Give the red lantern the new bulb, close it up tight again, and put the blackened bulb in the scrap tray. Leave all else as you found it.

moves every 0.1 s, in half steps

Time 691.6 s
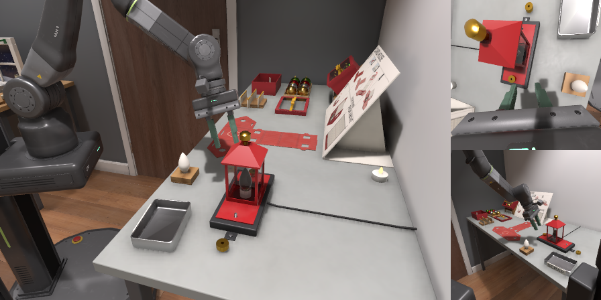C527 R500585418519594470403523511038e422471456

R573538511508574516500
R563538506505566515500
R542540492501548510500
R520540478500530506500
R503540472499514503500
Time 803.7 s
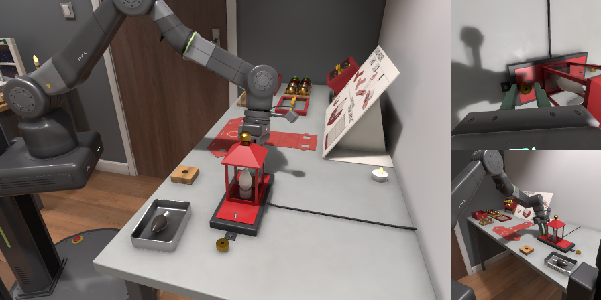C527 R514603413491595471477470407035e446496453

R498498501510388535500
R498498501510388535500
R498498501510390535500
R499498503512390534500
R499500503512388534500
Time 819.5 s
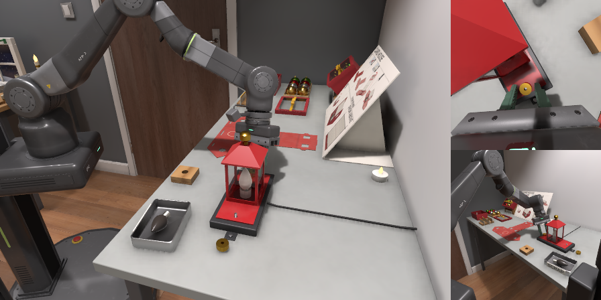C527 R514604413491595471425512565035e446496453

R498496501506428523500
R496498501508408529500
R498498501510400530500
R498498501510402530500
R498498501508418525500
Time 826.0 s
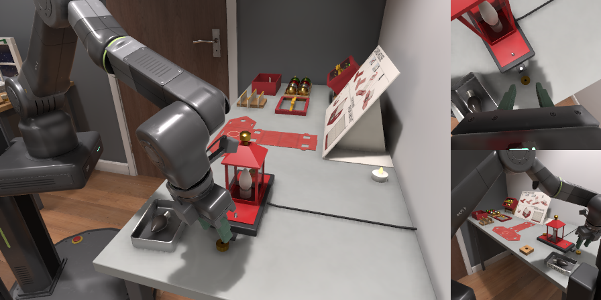C527 R492598355522595522573500431041e427497405

R497502503
R502514506
R505528509
R508538512
R508540512
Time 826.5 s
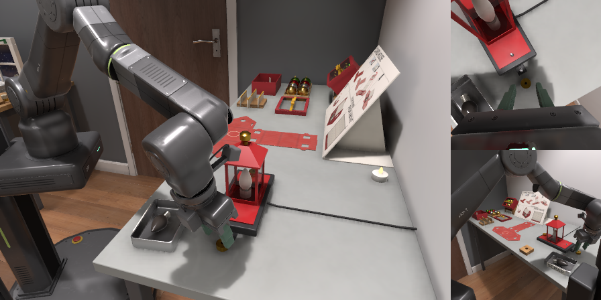C527 R493604356522595522573500431041e429499405

R508534510
R505522507
R501510504
hold
R499500503
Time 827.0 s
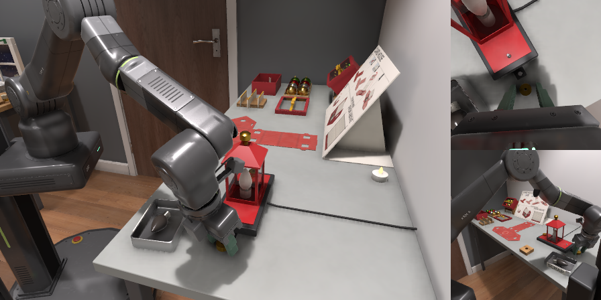C527 R495610357522595522573500431041e431502404

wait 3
R496498501500500500477
hold
hold
R499496503
hold
hold
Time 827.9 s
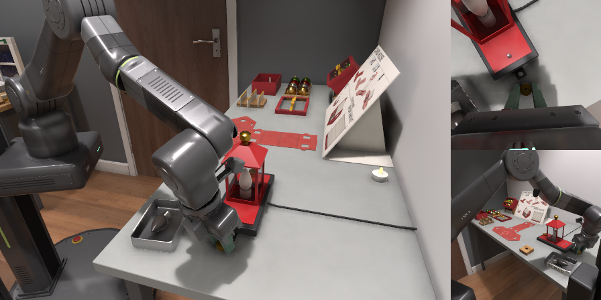C527 R494610358522595522573500431024e431502404

hold
R498494501500498500493
R499482503498490501504
R499464504498480501500
R504452518500470500500
R510454535500462500500
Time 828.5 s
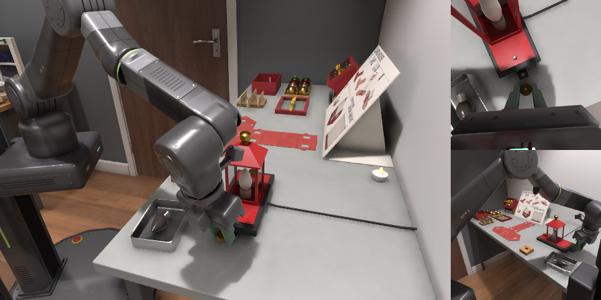C527 R495603359518595525582500442024e431501406

R518466551500460500500
R523478562500464500500
R520490559500472500500
R514498548502484499500
R508502529502494499500
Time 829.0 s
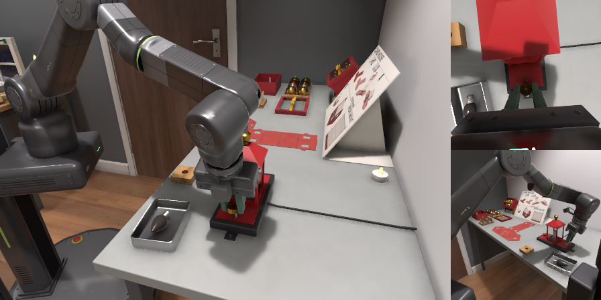C527 R500599373510595529595500468024e434499413

R505500513
R500498506
hold
hold
hold
R498498501500498500500
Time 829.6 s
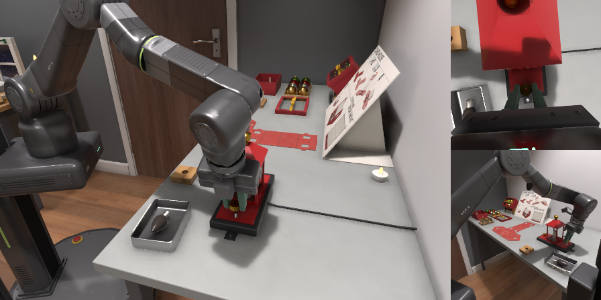C527 R501599375510595529595500468024e435499414

R498500501
R498504501
R498508501
R498510501
R498512501
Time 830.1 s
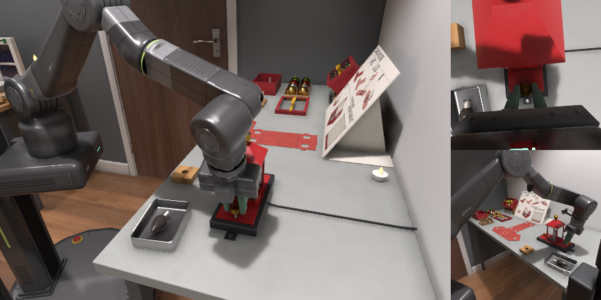C527 R501601375510595530595500469024e435500413

R498512501
R498508501
R499502503
R498500501
hold
hold
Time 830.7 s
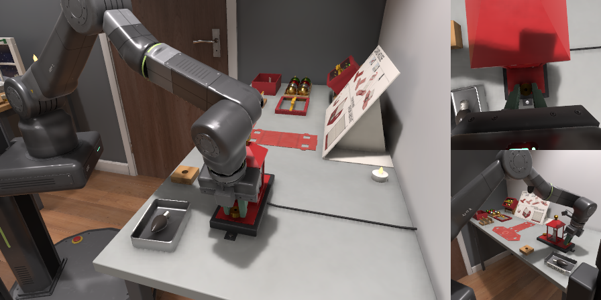C527 R501603375510595530595500469024e436501413

R498498501500524506500
R498496501503550516500
R498496501508578525500
R498496501513600531500
R496498501514610533500
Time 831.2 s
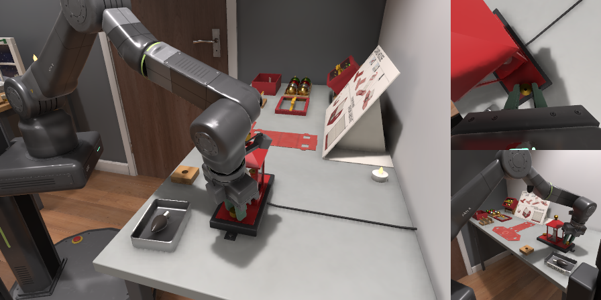C527 R501603374511595529555519418025e436500413

R497498503512610536500
R497498503514610535500
R497498503514612535500
R497498503514612533500
R497498503514610533500
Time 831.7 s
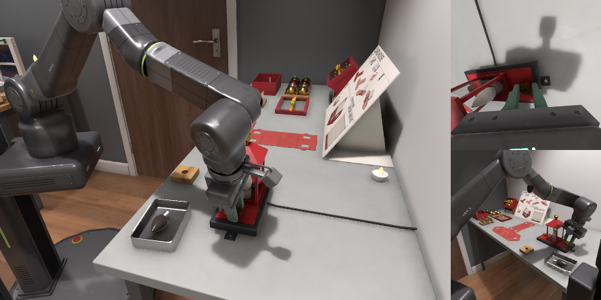C527 R501603374510595528451530418025e436500413

R498498505514610533500
R498498505514612533500
R498498505512612534500
R498498505512610534500
R499500504514610533500
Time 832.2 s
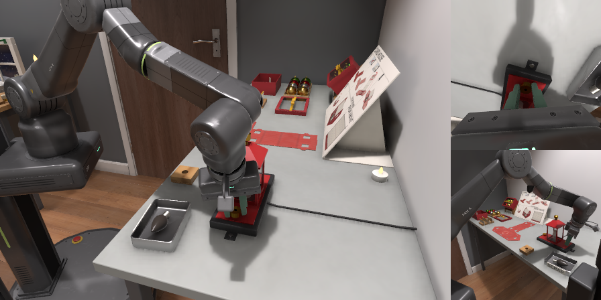C527 R501603374510595528401508507024e436500413

R499500504514612533500
R499500504512612534500
R499500504512612534500
R499498504514610533500
R499500504514610533500
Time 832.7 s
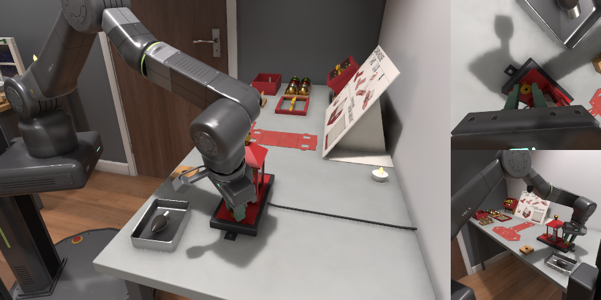C527 R501603374510595528459478588025e436500413

R499500504514612535500
R498502505514608533500
R498502505511588526500
R498502505509564520510
R498502505506534511500
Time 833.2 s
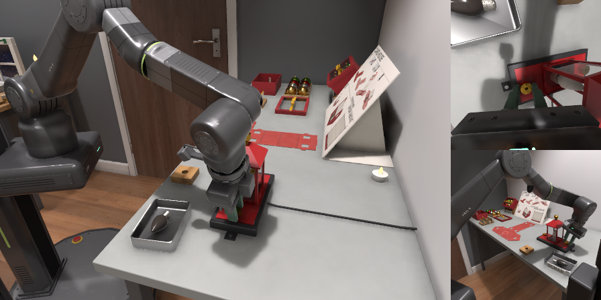C527 R501603374510595528540470587025e436500413

hold
hold
R498502505503500501500
R499498503
hold
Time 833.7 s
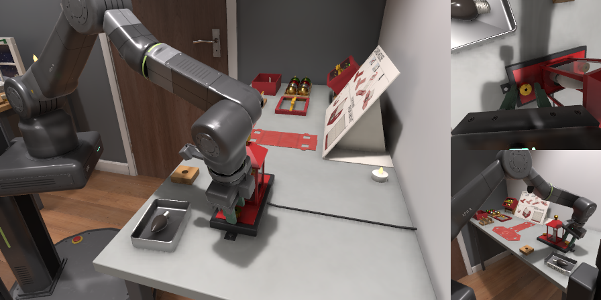C527 R501603375509595529542470586035e436501413

hold
hold
R498496501497470491500
R498496501493438479500
R498496501490412472500
R499498503489396468500
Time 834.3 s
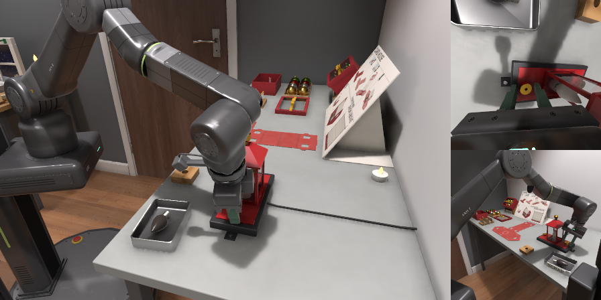C527 R501603374510595529500471596035e436501413

R499498503489390468500
R499498503488388466500
R498498501488388466500
R496498501488388466500
R498498501488388466500
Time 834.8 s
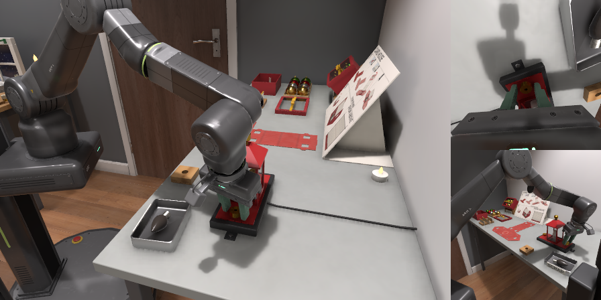C527 R501603375510595529411495546035e436501413

R498496501488388466500
R498498501488388466500
R499498503488388466500
R499498503488388466500
R497498503488388466500
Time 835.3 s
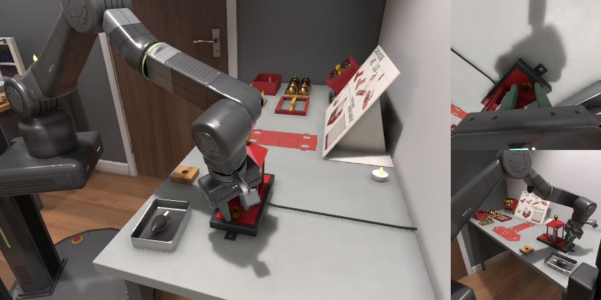C527 R501603374510595529414522454035e436501413

R496498501488388466500
R498498501488388466500
R498498501488388466500
R499498503488388466500
R499498503488388466500
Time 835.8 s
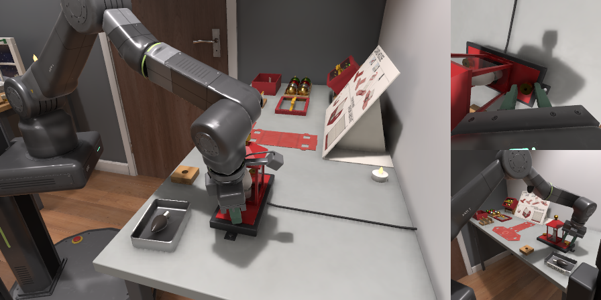C527 R501603374510595529506528404035e436501413

R498498501488388466500
R498498501488388466500
R498496501488390466500
R499498503488390466500
R499498503488388466500
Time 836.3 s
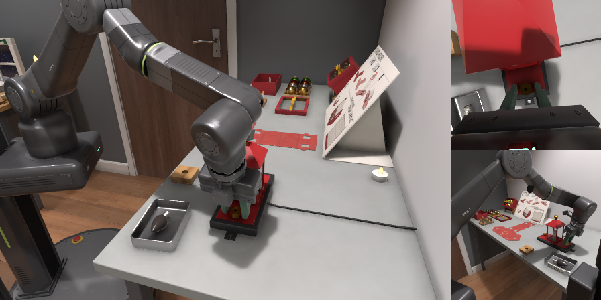C527 R501603374510595529595500469035e436501413

R498498501488388466500
R498498501488390466500
R496498501490406470500
R497498503492426477485
R498496501495458487500
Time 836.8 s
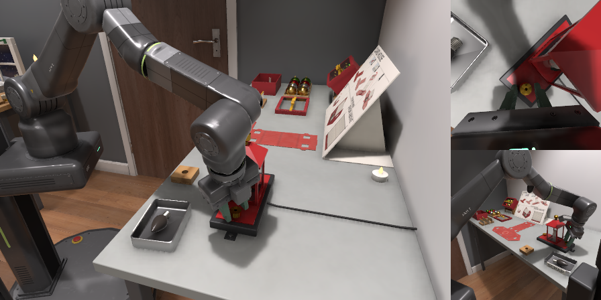C527 R501603375510595529578475557035e436501413

hold
R498498501499498498500
hold
hold
R499498503501506502493
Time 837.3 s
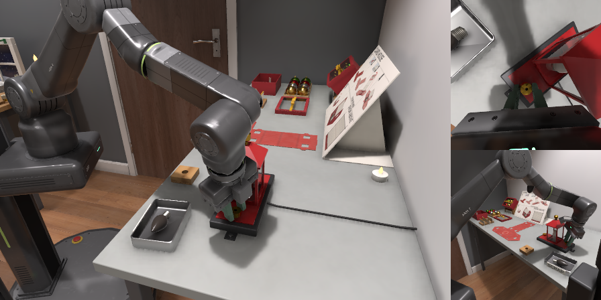C527 R501603374510595529574474562025e436501413

R499498503505530509504
R499498503508558516500
R499498503509586526500
R499498503511604532500
R499498503512610534500
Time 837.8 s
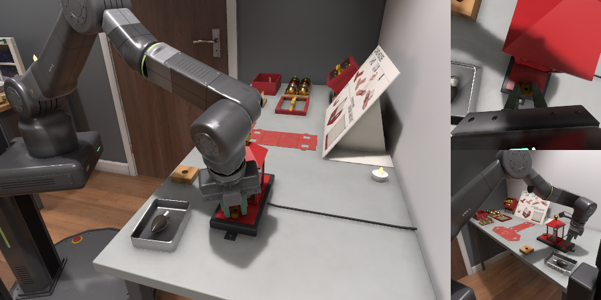C527 R501603374510595529599488506025e436501413

R499498503512612534504
R499500503512612534500
R499498503512612534500
R499498503512612536500
R497498503512612536500
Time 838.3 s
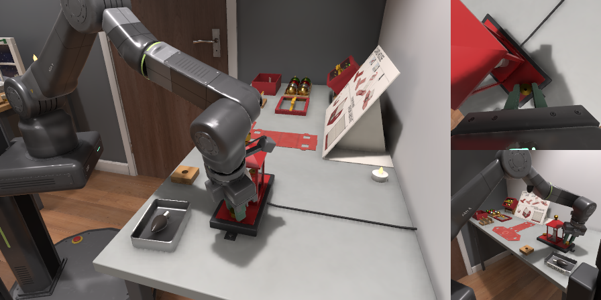C527 R502603374510595528543521412025e436500413

R497500503514612535500
R497500503514612535500
R495500504514612535500
R496500506514612533500
R496500506516612533500
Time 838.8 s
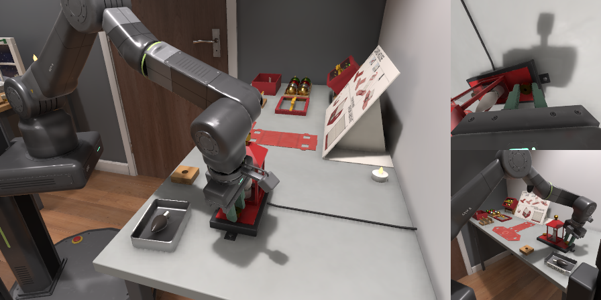C527 R501603374510596528439528426025e436500413

R496500506516612533500
R498502507514612535500
R498502507514612535500
R498502507514612533500
R498502505514612533500
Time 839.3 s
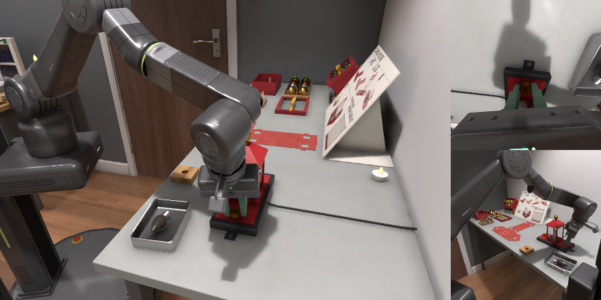C527 R501603374510595529402504522024e436501413

R499500504514612533500
R499500504512612534500
R499498504512612534500
R499500504514612533500
R499500504514612535500
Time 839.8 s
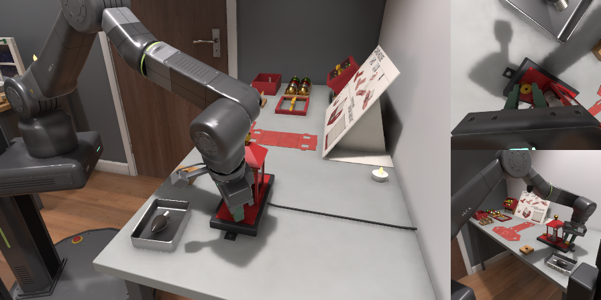C527 R501603374510595528463477590025e436500413

R498500505514608533500
R498502505512594530500
R498502505510576522510
R498502505506544513500
hold
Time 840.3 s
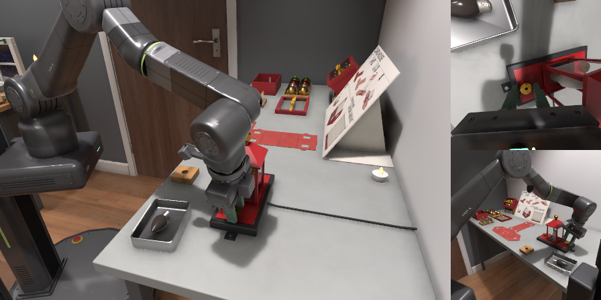C527 R501603374510595528542470586035e436500413

hold
hold
hold
hold
R499496503497470491500
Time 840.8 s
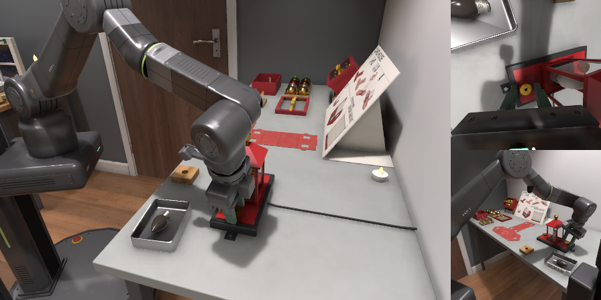C527 R501603375510595529539470587035e436501413

R498496501493438481500
R498496501491414474500
R498498501490398470500
R499498503488390466500
R499498503488388466500
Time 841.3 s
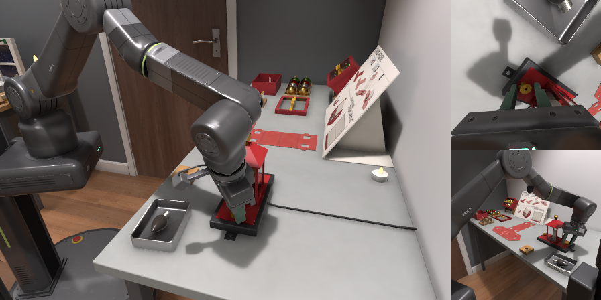C527 R501603375510595529449480584035e436501413

R498498501488388466500
R498498501488388466500
R498498501488388466500
R498498501488388466500
R499498503488388466500
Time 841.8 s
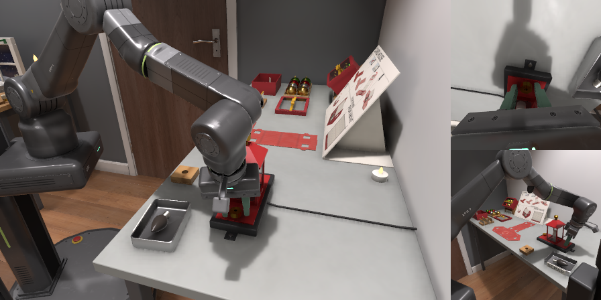C527 R501603374510595529401511496035e436501413

R499498503488388466500
R496498501488388466500
R496498501488388466500
R498496501488388466500
R499498503488388466500
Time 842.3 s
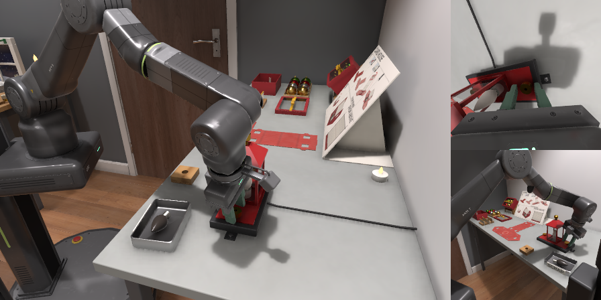C527 R501603374510595529453530417035e436501413

R499498503488388466500
R499498503488388466500
R498498501488388466500
R498498501488388466500
R498498501488388466500
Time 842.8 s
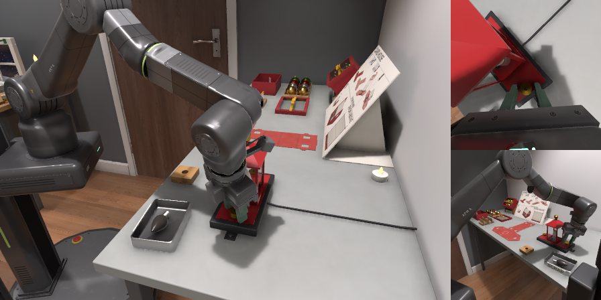C527 R501603374510595529566516426035e436501413

R498498501488388466500
R498498501488388466500
R499498503488388464500
R499498503488388464500
R496496501488392466500
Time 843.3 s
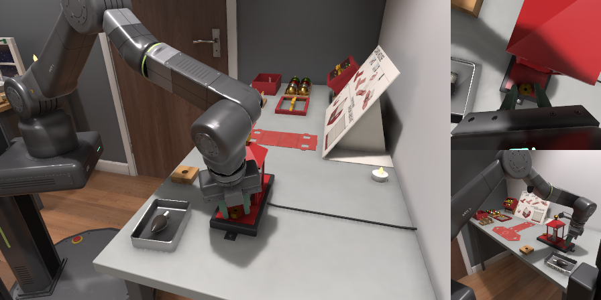C527 R501603375510595529596483522035e436501413

R496496501490406472500
R498498501492426477485
R499498503495458487500
R499498503499486496500
hold
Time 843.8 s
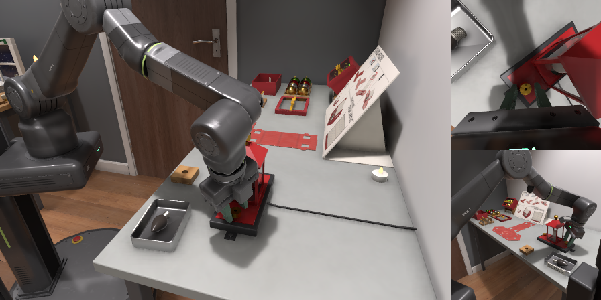C527 R501603374509595529574474562027e436501413

R498498501500500500500
hold
R501498502502504499500
R501498502503530508493
R501498502506560517504
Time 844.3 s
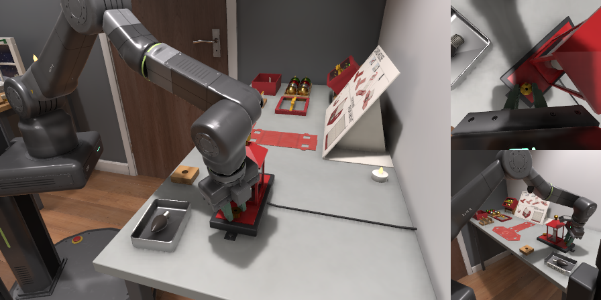C527 R501603374509595529583477550025e436501413

R499498503508586525500
R499498503510604530500
R499498503512612534500
R499498503512612534504
R499498503512612534500
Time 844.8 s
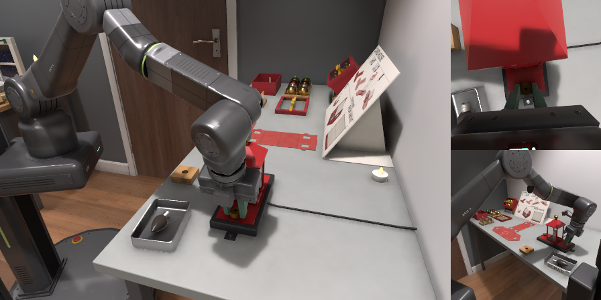C527 R501603374510595529594501465024e436501413

R499498503512612534500
R499498503514612535500
R499498503514612535500
R497500503514612535500
R497500503514612535500
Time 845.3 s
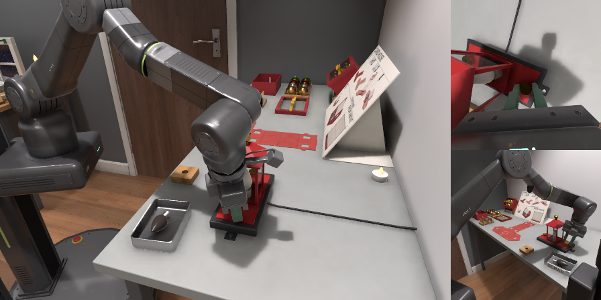C527 R502603374510595528501528404025e436501413

R495500504514612535500
R496500506514612535500
R496500506514612533500
R496502508514612533500
R498502507514612533500
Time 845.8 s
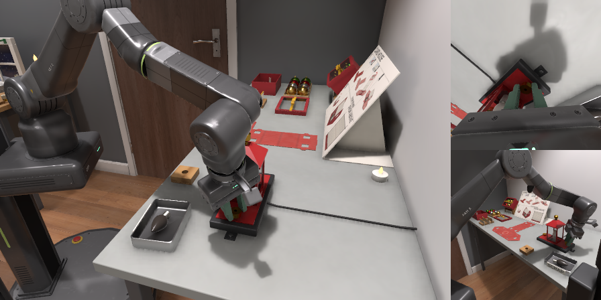C527 R501603374510595528411522459025e436500413

R498502507514612535500
R498502507514612535500
R500502506514612533500
R499502504512612534500
R499500504512612534500
